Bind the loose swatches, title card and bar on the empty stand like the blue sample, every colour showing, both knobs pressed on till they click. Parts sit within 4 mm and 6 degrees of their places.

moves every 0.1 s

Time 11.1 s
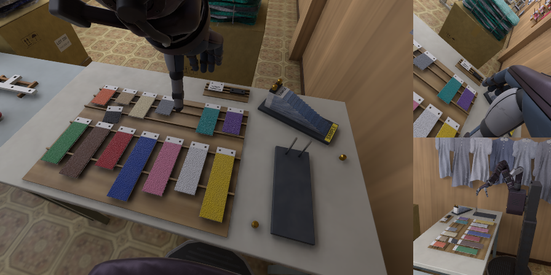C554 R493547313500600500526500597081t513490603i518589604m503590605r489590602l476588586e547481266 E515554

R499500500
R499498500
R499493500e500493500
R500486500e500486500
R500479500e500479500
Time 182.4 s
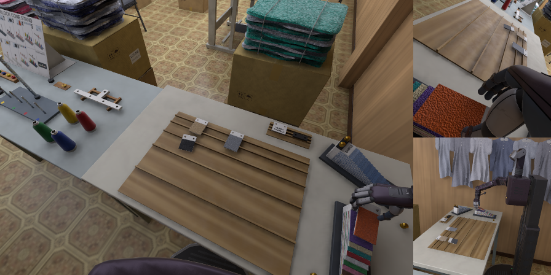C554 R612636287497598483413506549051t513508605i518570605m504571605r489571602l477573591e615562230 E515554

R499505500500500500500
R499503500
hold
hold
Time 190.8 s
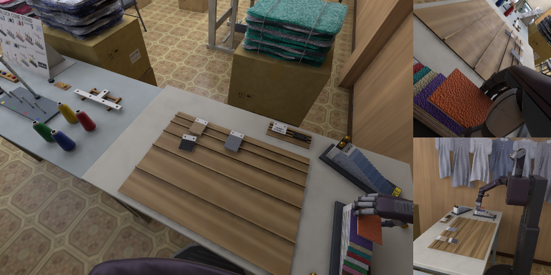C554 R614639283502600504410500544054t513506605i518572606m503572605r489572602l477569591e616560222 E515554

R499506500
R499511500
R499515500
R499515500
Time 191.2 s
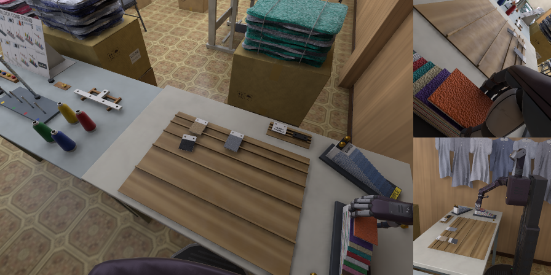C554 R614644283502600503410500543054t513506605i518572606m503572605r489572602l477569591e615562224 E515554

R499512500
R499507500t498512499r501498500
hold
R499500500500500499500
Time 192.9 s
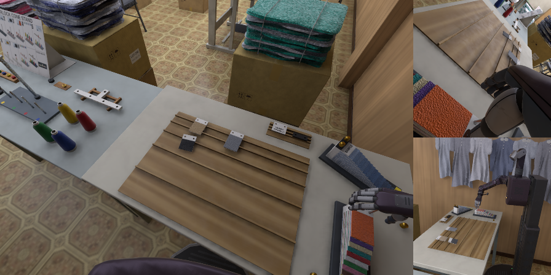C553 R611633287502600504410501543078t512494605i518584605m503584605r490584602l477584588e616558221 E515554

R462493535e501504521
R457497540e500507527
R455499542e498512531
R454501541
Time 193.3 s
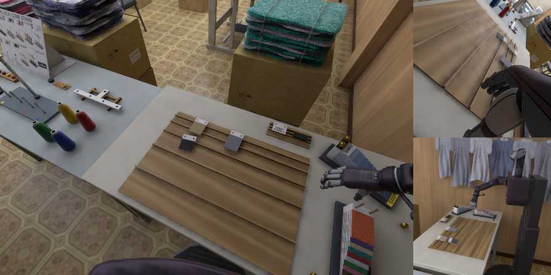C554 R594632302502600503410501543077t513494605i518584605m503584605r490584602l477584588e616561231 E515554

R455502540501500500500
R455503541
R454504541
R454505541e486511543
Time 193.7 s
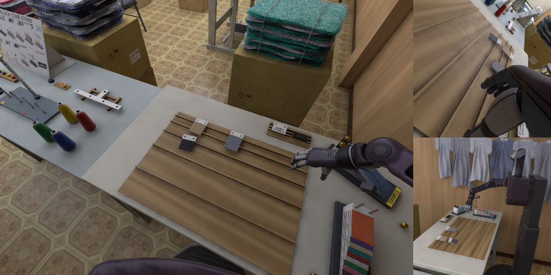C554 R577634318502600503410501543077t513494605i518584605m503584605r490584602l477584588e612568246 E515554

R455505541501501500500
R455506541
R455507540
R455509540501500500500
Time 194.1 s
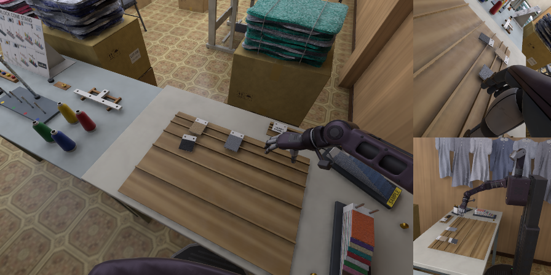C554 R559637334502600504410500544077t513494605i518584605m503584605r490584602l477584588e604572264 E515554

R455511540
R455512540e462511541
R456514539e458510539
R457516539e452511537
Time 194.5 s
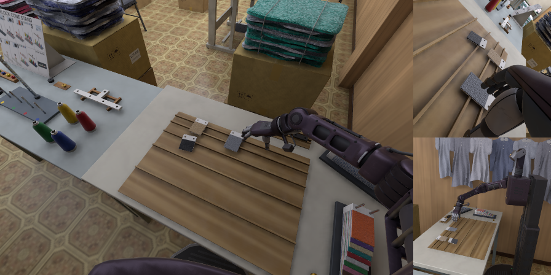C554 R542642350502600504410500544077t513494605i518584605m503584605r490584602l477584588e589577280 E515554

R458521538502500499500
R462524535
R472526524
R483524514
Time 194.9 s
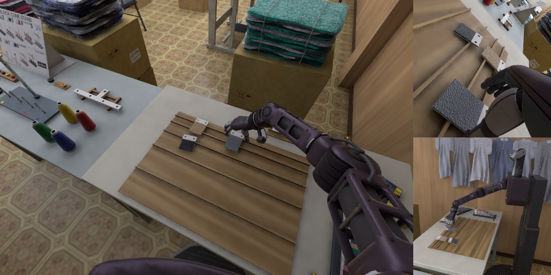C554 R529651362503600505410500544077t513494605i518584605m503584605r490584602l477584588e567583292 E515554

R493517505
hold
hold
hold
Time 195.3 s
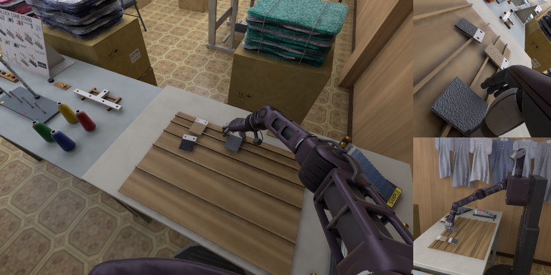C554 R528654363503600505410500544077t513494605i518584605m503584605r490584602l477584588e560585293 E515554

hold
hold
R499499498
hold
R500500498
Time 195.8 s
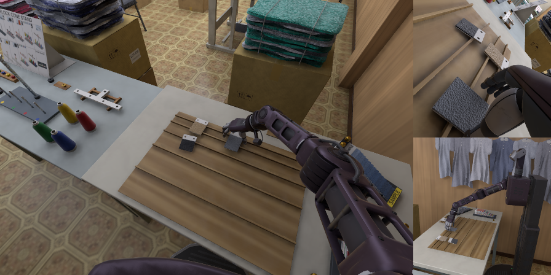C554 R528654363503600506410500544077t513494605i518584605m503584605r490584602l477584588e561585293 E515554

hold
hold
hold
R499504500t500511500i500488500m500488500r500488500l500491504
R499509500
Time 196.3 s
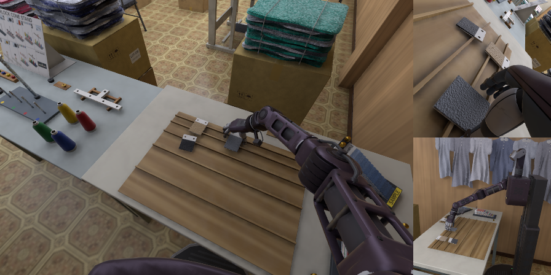C554 R528656363503600505410500544065t513500605i518577606m503578605r490578602l477580590e560585293 E515554

R499508500t500510499i500489499m500489500r500489500l500490503
Rt500502499i500496500l500496501
R499501499500500500500i500499500m500499500r500495500l500494500
Rt500506501i500498501
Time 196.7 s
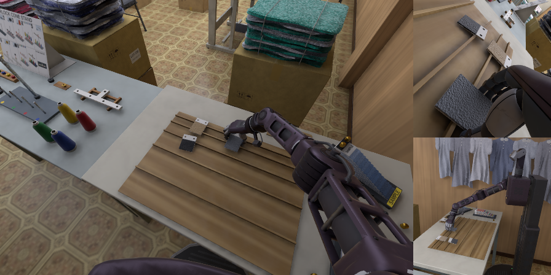C554 R528657363502600506410500544057t513503604i518572605m503572605r490572602l477571592e558586293 E515554

Rt500511501i500496500m500499500
Rt500512500i500495500m500498500r500499500
Rt500512500i500494500m500496500l500499500
hold
Ri500493500
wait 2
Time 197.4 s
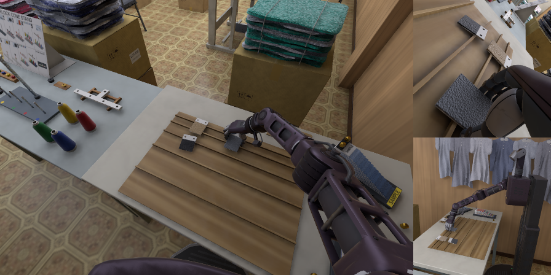C554 R528657363502600506410500544054t513505605i518572606m503572605r490572602l477569592e558586293 E515554

R502489497
R507477492
R519468482
R530468470e564480477
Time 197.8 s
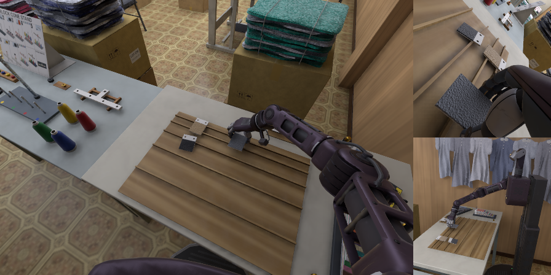C554 R533649358503600506410500544054t513505605i518571606m503572605r490572602l477569592e570583290 E515554

R538471462e565478468
R541477458
R542481458
R542484458
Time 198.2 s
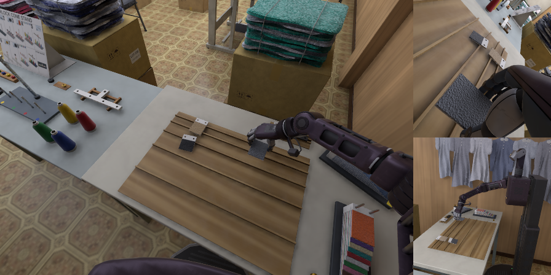C554 R549640343503600506410500544054t513505605i518571606m503572605r490572602l477569592e593576277 E515554

R543487457
R543488457
R544490456e530485453
R544491457500499500500e525485454
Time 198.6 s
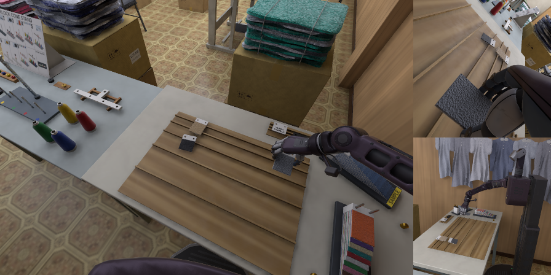C554 R567635326503600506410500544054t513505605i518571606m503572605r490572602l477569592e607571259 E515554

R544492457e521485453
R544493457e517486454
R544494457e513486457
R544495457
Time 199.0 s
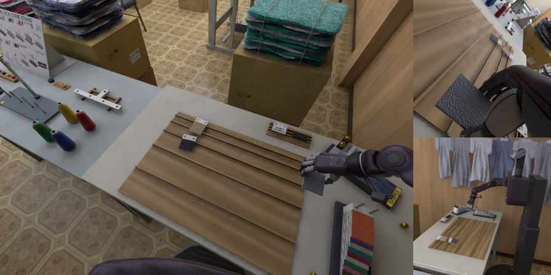C554 R584633309503600506410500543054t513505605i518571606m503572605r490572602l477569592e614565240 E515554

R543496457
R544498457
R543499458
R542501460
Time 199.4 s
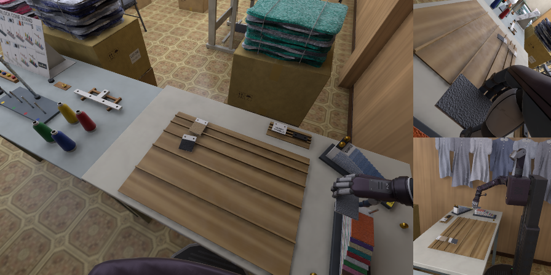C554 R602632293502600506410499543054t513505605i518571606m503572605r490572602l477569592e616560225 E515554

R534503467
R524505477
R512504487
R504502495
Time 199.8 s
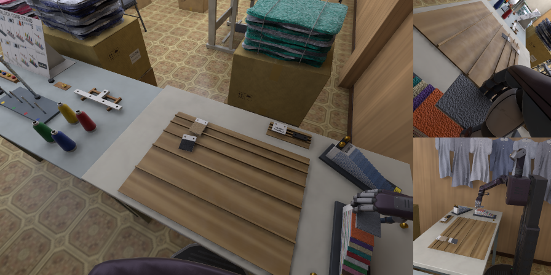C554 R611634284502600506410499543054t513505605i518571606m503572605r490572602l477569592e616557220 E515554

hold
R499500501
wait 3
R499500501
hold
R499499501
hold
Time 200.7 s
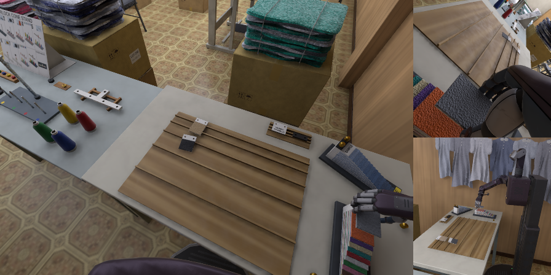C554 R611634285502600506410500543054t513505605i518571606m503572605r490572602l477569592e616557220 E515554

hold
hold
R502500499
R504500498501500500500
R506500498
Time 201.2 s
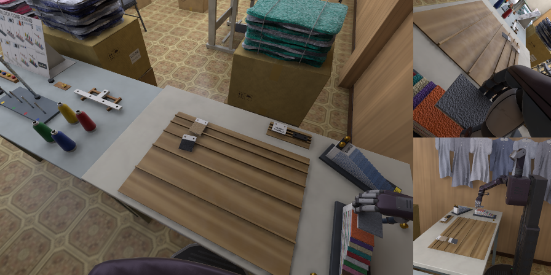C554 R612634284502600507410499543054t513505605i518571606m503572605r490572602l477569592e616557220 E515554

R506501498
R504502498
R502503499
R500504500t499512499i499494499m500496499
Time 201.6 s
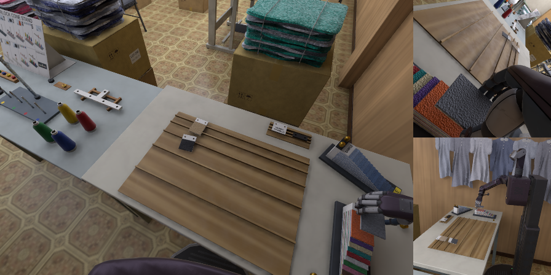C554 R614635284502600507410499543054t513505605i518571606m503572605r490572602l477569592e616557220 E515554

R500505500
R499506500
R499506500
hold
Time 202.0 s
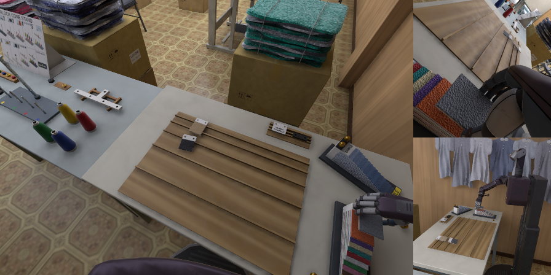C554 R614637284502600507410499543054t512505605i517571605m503572605r489572602l477569592e616559221 E515554

hold
hold
R499502500
R499505500
R499511500
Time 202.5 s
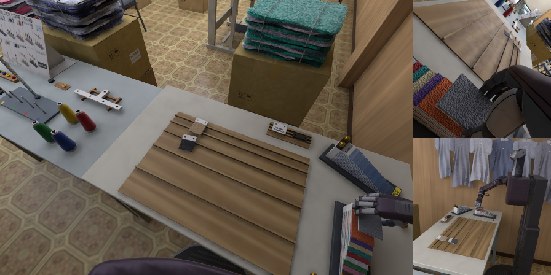C554 R614639283502600507410499543054t512505605i517571605m503572605r489572602l477569592e616559221 E515554

R499515500
R499515500
R499511500
R499506500
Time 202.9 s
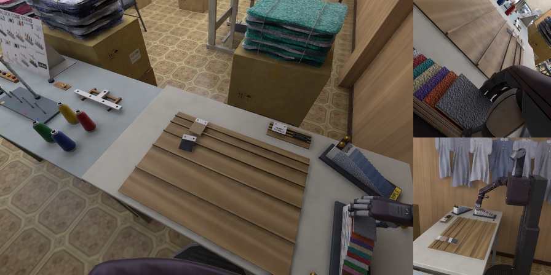C554 R614644283502600507410499543054t512505605i517571605m503572605r489572602l477569592e615562223 E515554

R499502500
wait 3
Rt500506500i500497500m500498500r500499500
R499499500t500499500i500499500m500499500r500499500
R499498500t500498500i500502500m500502500r500502500l500502500
R499496501t500496500i500505500m500505500r500505500l500505500
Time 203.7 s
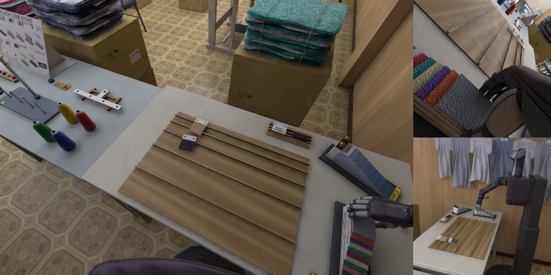C554 R614644283502600507410499543057t512503604i517572605m503572605r489572602l477569592e615562223 E515554

R498488502t500491500i500513500m500512500r500511500l500511498
R496479506501501500500i500510500r500510500l500512497
R489469517500503500500i500507500r500508500
R482465529500506500500l499505498
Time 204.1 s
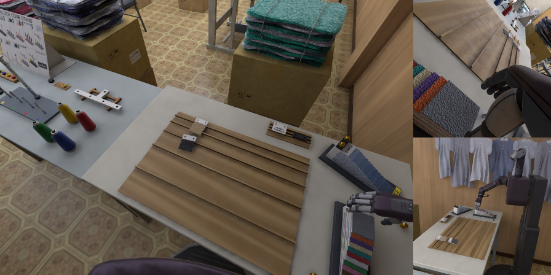C554 R612637286503600507411499545077t512494604i517584605m503583605r489583602l477582589e616559222 E515554

R476468540500508500500t501500500
R473476546500509500500e501502521
R471484550500509500500
R471491549500509500500
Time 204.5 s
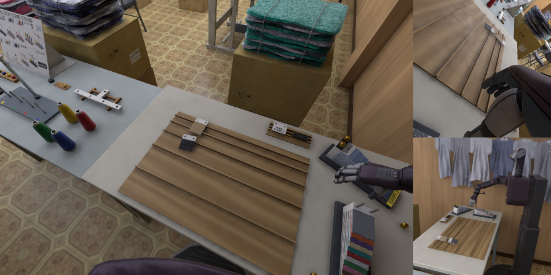C554 R603627303504600507416499555078t513494604i517585605m503584605r489585602l476584588e616559229 E515554

R476500539500508500500
R484506526500505500500
R491506513
hold
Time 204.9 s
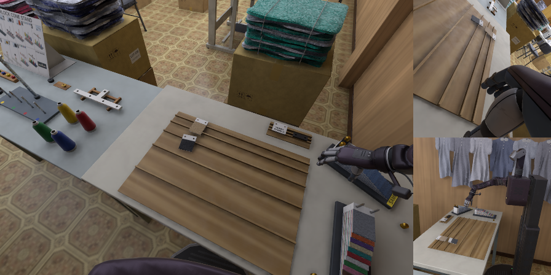C554 R596628315504600506421500561078t513494604i517585605m503584605r489585602l476584588e615563238 E515554

hold
hold
hold
R499499500500501500500
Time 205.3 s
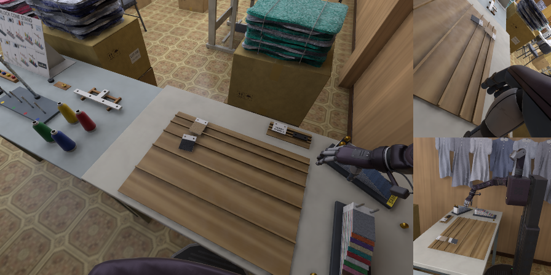C554 R596628315504600506421499561078t513494604i517585605m503584605r489585602l476584588e615563238 E515554

R499499499
hold
hold
hold
B500500501
